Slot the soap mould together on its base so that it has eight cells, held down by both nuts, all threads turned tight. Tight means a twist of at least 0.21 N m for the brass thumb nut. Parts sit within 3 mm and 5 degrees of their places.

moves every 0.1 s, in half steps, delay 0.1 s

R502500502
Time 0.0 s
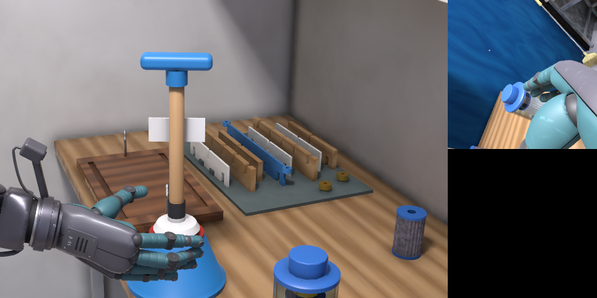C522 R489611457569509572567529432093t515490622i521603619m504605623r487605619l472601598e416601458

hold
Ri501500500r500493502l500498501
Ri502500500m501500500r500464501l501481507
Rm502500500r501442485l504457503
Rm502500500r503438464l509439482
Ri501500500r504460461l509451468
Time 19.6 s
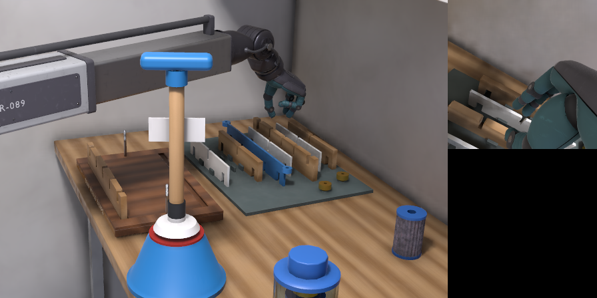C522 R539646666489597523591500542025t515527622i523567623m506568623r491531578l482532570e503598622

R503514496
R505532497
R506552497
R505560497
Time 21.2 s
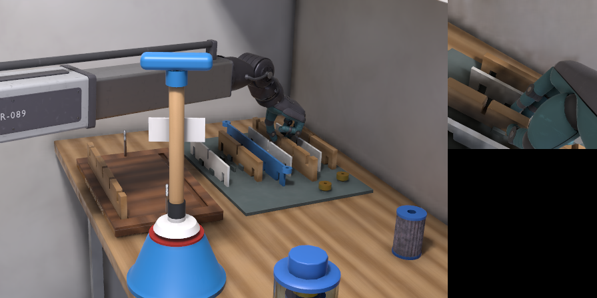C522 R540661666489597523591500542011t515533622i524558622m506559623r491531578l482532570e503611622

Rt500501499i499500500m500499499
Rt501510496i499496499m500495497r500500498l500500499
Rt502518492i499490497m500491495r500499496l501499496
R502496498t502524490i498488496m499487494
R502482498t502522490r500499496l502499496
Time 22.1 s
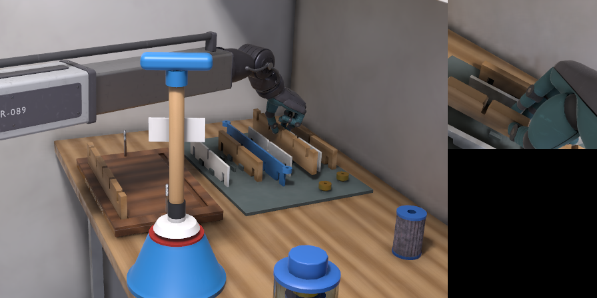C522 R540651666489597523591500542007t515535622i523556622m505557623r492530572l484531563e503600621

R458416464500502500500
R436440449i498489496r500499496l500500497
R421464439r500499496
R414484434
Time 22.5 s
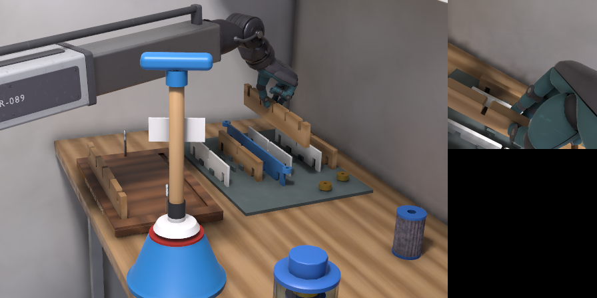C522 R532637660490597524591500541007t515535622i523556622m505557623r492529569l483530559e495590616

R414494434500502500500r500500496l500501499
R414500434
R414502432500502502500
R412502432
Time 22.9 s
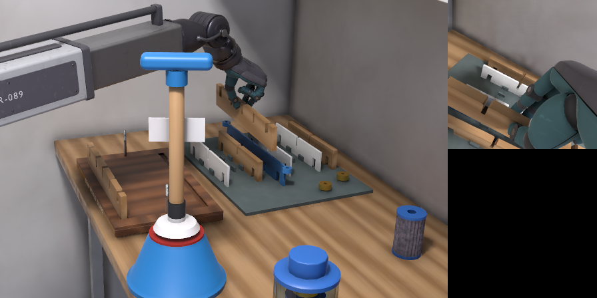C522 R512635645490597524591499540007t515535621i523556622m505557623r492528565l483531556e472589598

R414502432
R414508434498502500500
R418516436
R427536442
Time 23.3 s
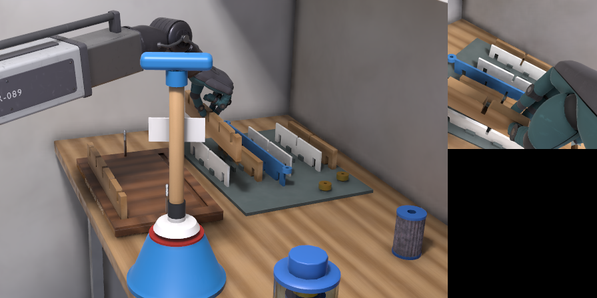C522 R493636631491597524592499539007t515535621i523557622m505557623r492528565l483531556e454591585

R442554452500500502500
R466564471
R487564488
R500554498
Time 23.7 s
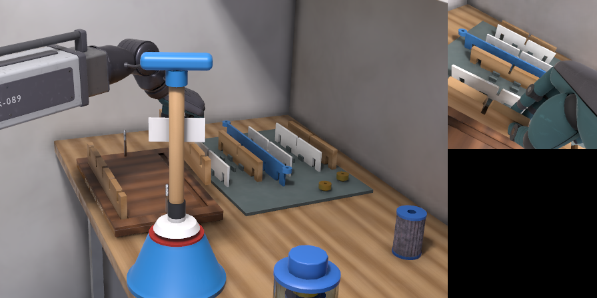C522 R483647623490597524592499539007t515535621i523557622m505557623r492528565l483531556e446601578

R502538498
R502520498
hold
hold
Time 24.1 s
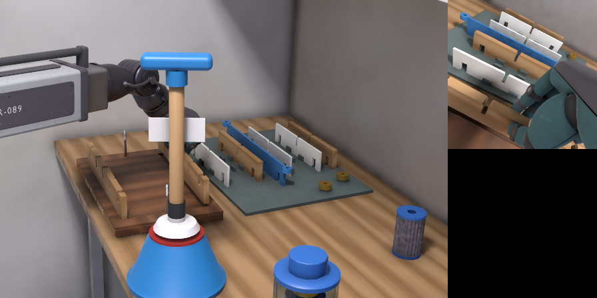C522 R483654623490597524592500539007t515535621i523557622m505557623r492528565l483531556e446605578

hold
R502500500498502500500
R502504502496502501500
R501508504494502503500
R504510503494500503500
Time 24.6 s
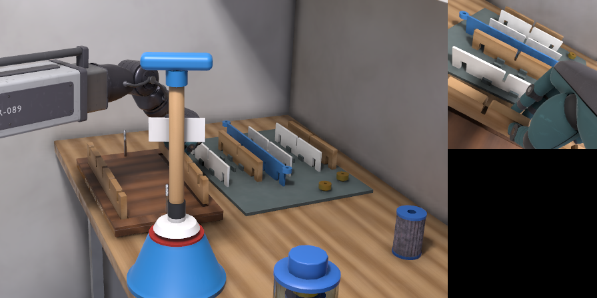C522 R483655624490597523592501538007t515535621i523557622m505557623r492528565l483531556e446605579

R504510503
R502510500
R500512498
R502510498
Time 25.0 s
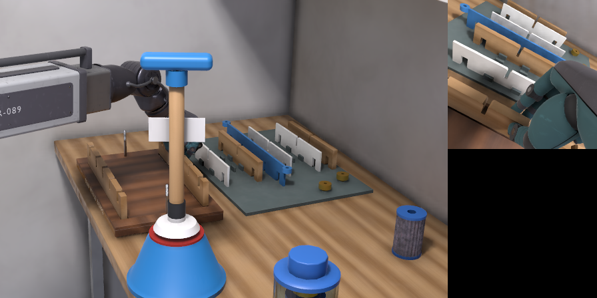C522 R483657624489597520592503538007t515535621i523557622m505557623r492528565l483531556e447606581

R502506498
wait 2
Rt502521491i498490497
Rt501511496i499495498m500494497
Rt500499500i501500500m500501500r500500499
Ri500501500r500500499
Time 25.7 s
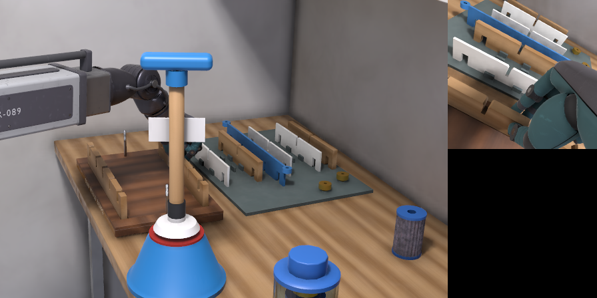C522 R483658624489597520592503538007t515535621i523557622m505557623r492528565l483531556e447607581

Rm500501500r499500500
Rt500500499i500501500m500501500r499500500
Rt500499500i500502501m500502500r500500499
Rt500495500i500506500m500506500r500500501l500500502
Rt500495500i500507500m500507499r500502505l500499505
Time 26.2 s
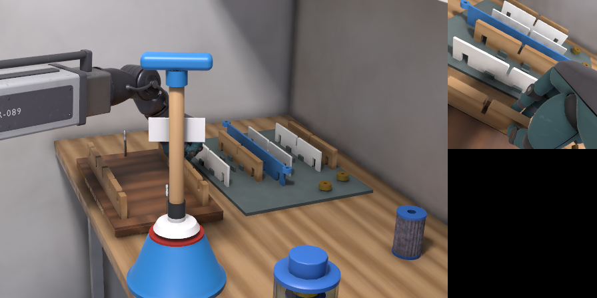C522 R483659624489597520592503538014t515532622i523560622m506561623r492528565l483531557e447607581

Rt500497500r500501506l500500509
Rm501502500l500500505
Rr500501503l500501508
Rr500501503l500501506
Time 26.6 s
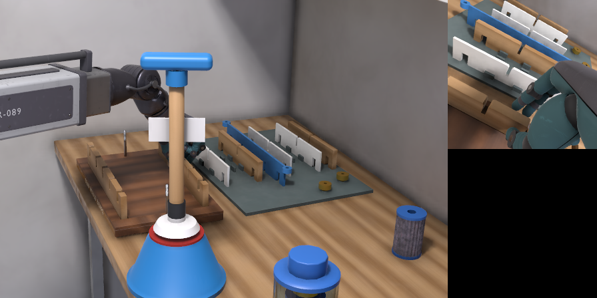C522 R483659624489597520592503538022t515529622i523565623m506566623r492529572l482531563e447607581

R502490498r500501503l500501506
R502474498r500501503l500501502
R511456508496500497500r499501503l500501502
R523444523490500497500l500501502
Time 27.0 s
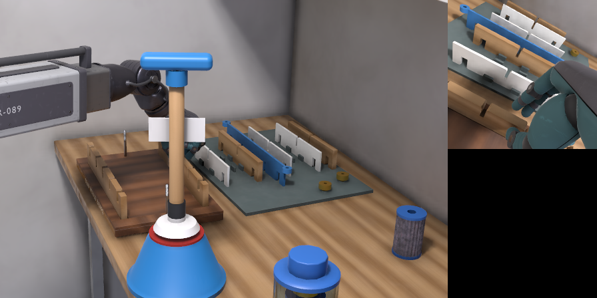C522 R483655624489597520592503538022t515529622i523566623m507566623r492531576l482532569e447605581

R542448544485498492500
R558466562477498489500
R569484574474496486500t500499501i500502500m500502500
R572492576470496484500
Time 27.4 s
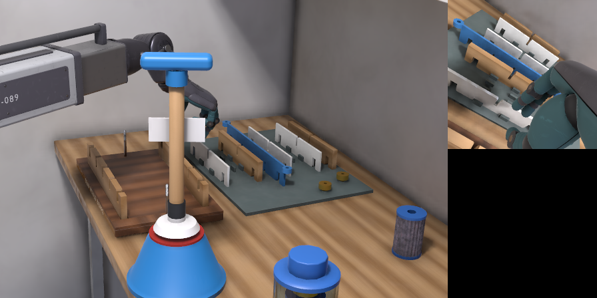C522 R492646634495600507592502539022t515529622i523566623m507566623r491532578l481532570e453597594

R571500574470496484500
R567508572472498484500
R560518565478498487500
R549526553481498489500
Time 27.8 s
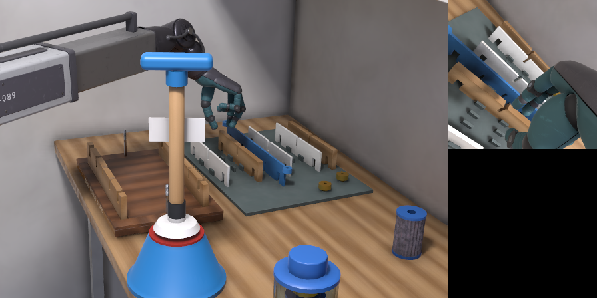C522 R507647649506599485591501541025t514528622i523567623m507568623r491532578l481532570e464596618

R536530535487498492500
R520532519491498495500
R509524507
hold
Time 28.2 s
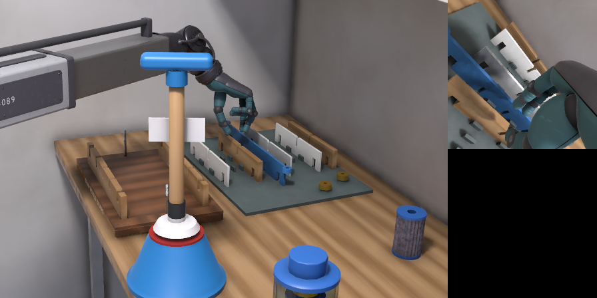C522 R513654655511597476591501542025t514528622i523567623m507568623r491532578l481532570e469603632

R502502498
hold
hold
R500504498
R498512500
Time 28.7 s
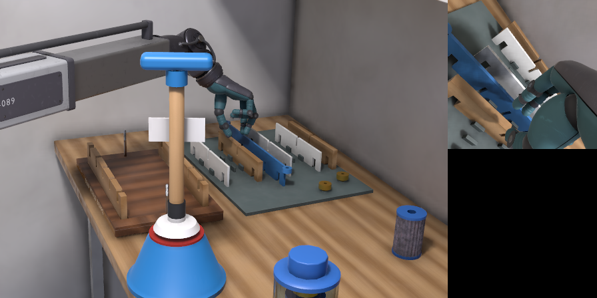C522 R514654655511597476591500542025t514528622i523567623m507568623r491532578l481532570e469603631

R498524500500500498500
R498534500
R498534498500498500500
R500526498
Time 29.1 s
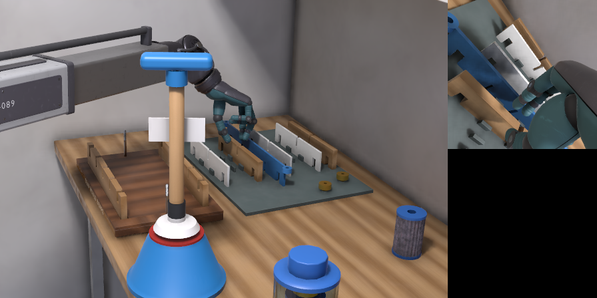C522 R513660655511597476591500542025t514528622i523567623m507568623r491532578l481532570e469609631

R502516498
hold
hold
Rt501504500i500496500m500497500
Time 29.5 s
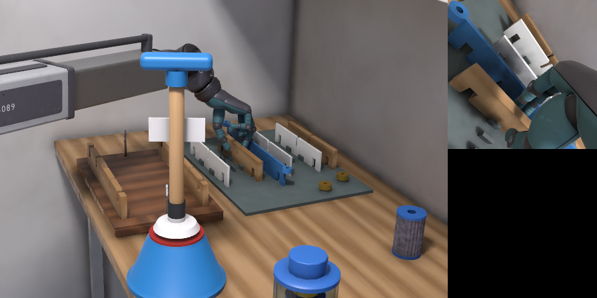C522 R513663655511597476590500543025t514528622i523567623m507568623r491532578l481532570e469611631

Rt501507499i500493499m500495500
Ri500493499m500495500
Rt500506500i500495499m500494500
Rm500495500
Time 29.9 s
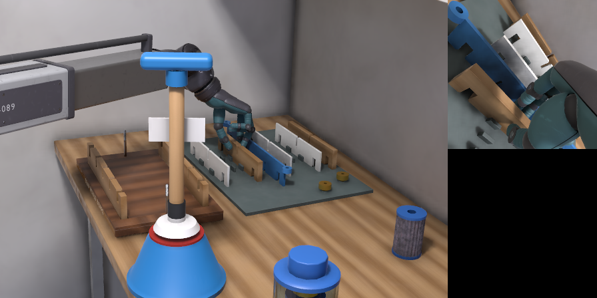C522 R513663655511597476590500543013t515534622i523561622m507563623r491532578l481532570e469611631

Rt500503500m500495500
Rt500500499i500503501m500499500
Rt501507497i499500500m499496498r500499498l501500500
Rt501514494i499496499m499493496r501499496l502499496
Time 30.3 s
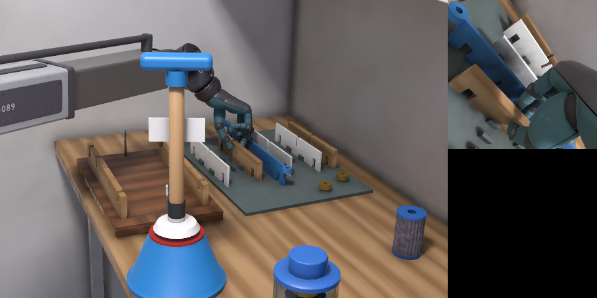C522 R513663655511597476590500543011t515535622i523562623m506560623r491532578l482532570e469611631

Rt502518493i499492498m499490495
R500496498r500499496l502499496
R500478498r500499496l502499496
R500454498t502515494r500499496l501499496
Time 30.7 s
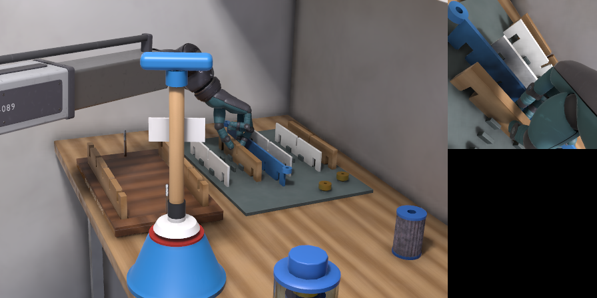C522 R513662655511597476590500543007t515538621i523560622m506560623r492530574l483531566e469610631

R498424498500494500500r500499496l501499496
R491408495500486500500r500499496l501500497
R471418490500476500500t501515494r500499496l501500497
R452438485500466500500
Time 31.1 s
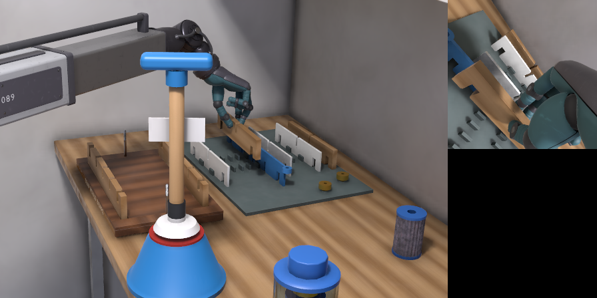C522 R511647655513597477587500549007t516538621i523560622m506559623r492529570l484530561e468599629

R440460482500460500500r500499496l500500498
R438478480500460500500
R440488482500460502500r500500496l500501499
R442494482500460502500
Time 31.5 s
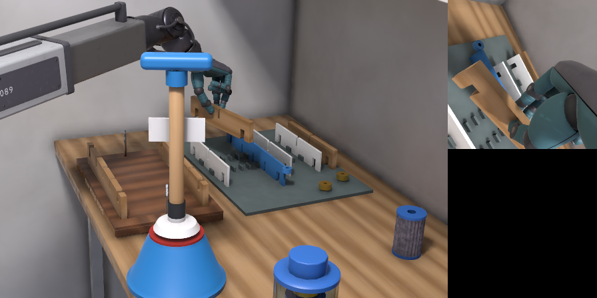C522 R499639652519596482570499571007t516538621i523560622m506559623r492528567l483530558e459591619

R444498482500460502500
R444500482500460502500r500500497l500501500
R446500483500460500500
R446500483500460500500
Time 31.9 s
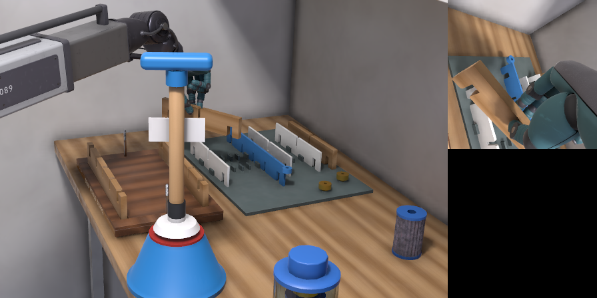C522 R487638649524596488547500588007t516538621i523560622m506559623r492529565l483531557e451590609

R446500483500460502500
R446500483500460502500
R446500481500460502500
R446500481500458502500t500514494i499493498
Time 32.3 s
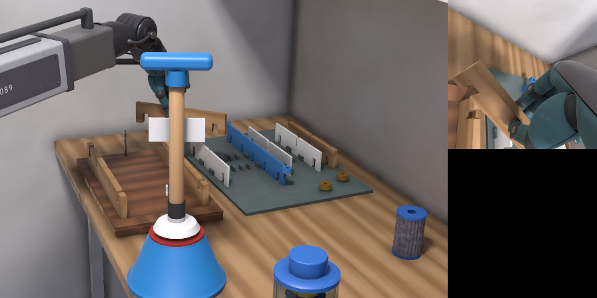C522 R473638645527596496516500599007t516538621i523560622m506559623r492528564l483531557e445591598

R444502482500458502500
R442502482500460502500
R438504481500460502500
R436506479500460502500
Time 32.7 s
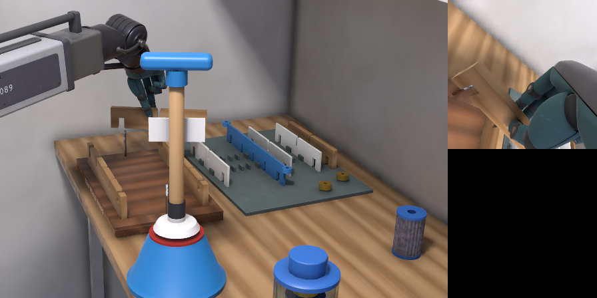C522 R463639642527596503491499600007t515538621i523560622m506559623r492528564l483531557e441591593

R434512479500462502500
R440516480498466502500
R457524486498476502500
R479526493499486504500
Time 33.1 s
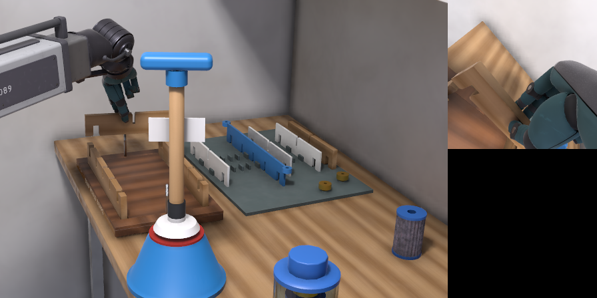C522 R449641639526596509465500594007t515538621i523560622m506559623r492528564l483531557e436593588

R494518497500494502500
R500506498
hold
R502500498500500502500
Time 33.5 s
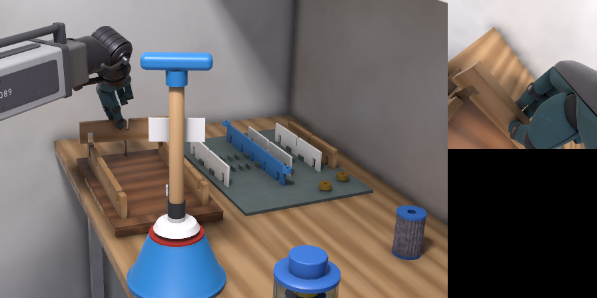C522 R447644639525596510461500592007t515538621i523560622m506559623r492528564l483531557e435595588

hold
hold
R504500499500498498500
R504504499501496496500
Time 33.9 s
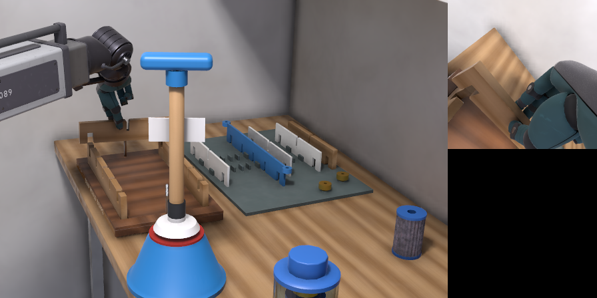C522 R447645638524597510461500592007t515538621i523560622m506559623r492528564l483531557e435596588

R504506499501494496500
R502506500501494496500
R502510498
R502518498
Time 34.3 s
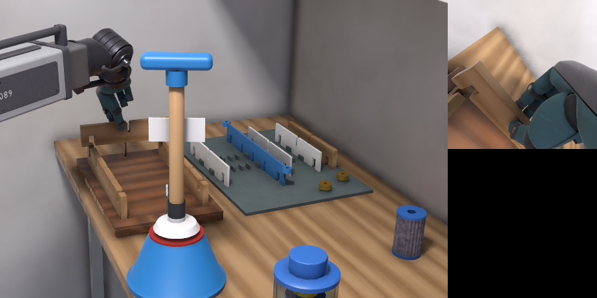C522 R448646639527596512458501591007t515538621i523560622m506559623r492528564l483531557e435597588

R502526498
R502532500
R502530500
R502522498t500513495i499493498
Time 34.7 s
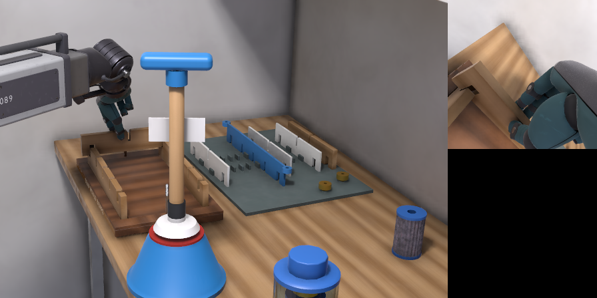C522 R448652639526596511458501591007t515538621i523560622m506559623r492528564l483531557e435601588

R502510498
hold
hold
R502504498
R502510498502500498500
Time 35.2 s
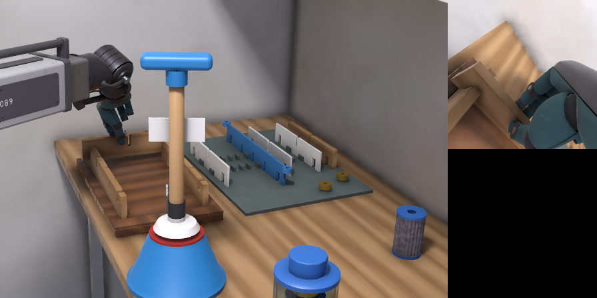C522 R448654639526596512458501591007t515537621i523560622m506559623r492528564l483531557e435603588

R502514500
R502516500
R502516498
R502514498t500510497i499495499m500493497
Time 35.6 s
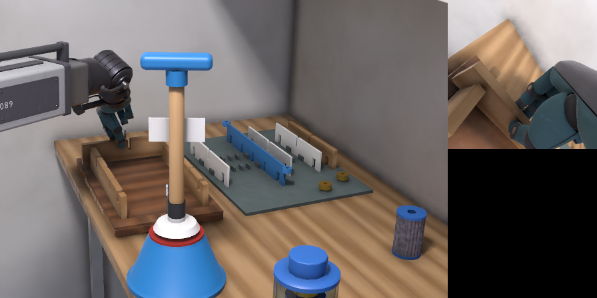C522 R448657639527595512458500591007t515537621i523560622m506559623r492528564l483531557e435606588

Rt500503499i500498500m500497499r500500499
R502502498t500499500i500501500m500501500r500500499
Ri500501500r499500500
Ri500501500m500501500r499500500
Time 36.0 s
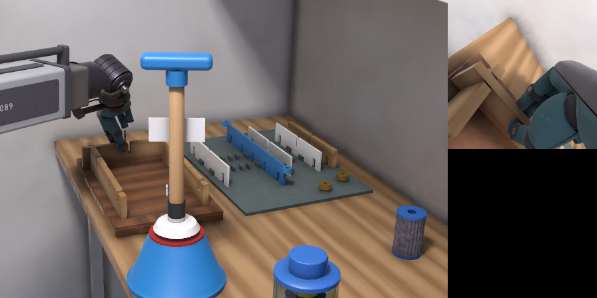C522 R448658639527595512458500591009t515536622i523561622m506560623r492528564l483531557e435607588

Rt500499500i500502500m500501500r500500499
Rt500497500i500504500m500503500r501500500
Rt500496500m500504500
Rt500495500i500503500m500504500r500500503l500500502
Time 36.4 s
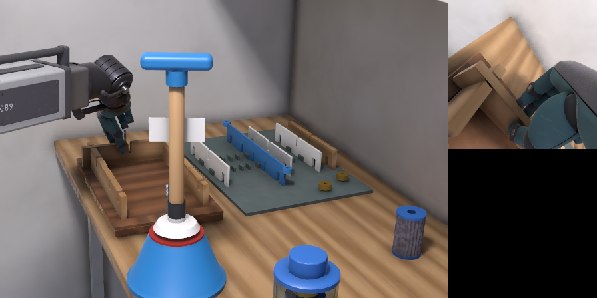C522 R448659639527595512458500591013t515535622i523563623m506562623r492529564l483531557e435607588

Ri500502500r499499505l500499506
Rr499501508l500500506
Rl500501509
R502496500i501500500l500501505
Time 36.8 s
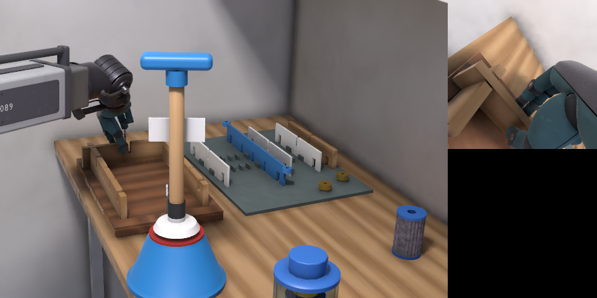C522 R448659639527595512458500591021t515530622i523566623m506566623r492529571l483531562e435607588

R502482500r500501503l499501504
R506464499r500501503
R526448502501510504500l500501502
R552442507505520509500r499501503l500501504
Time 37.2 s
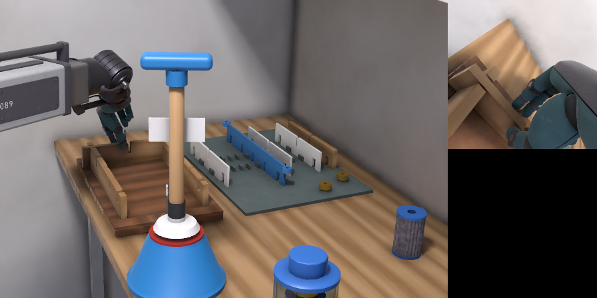C522 R448654639527595512458500591021t515530622i524566623m506566623r492530575l482532567e436602588

R575456512505530511500
R587474514504534513500t500498500i500501500m500502500
R589490514506534513500
R585496514506534513500
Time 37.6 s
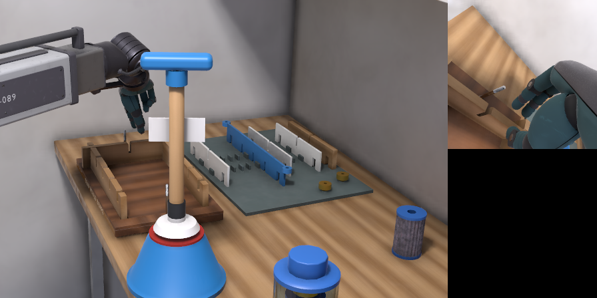C522 R461646641522597510476495597022t515529622i524566623m506566623r491531578l481533570e445598590

R579498511504536513500
R577498510504536513500
R573498510507534511500
R573500510507536511500
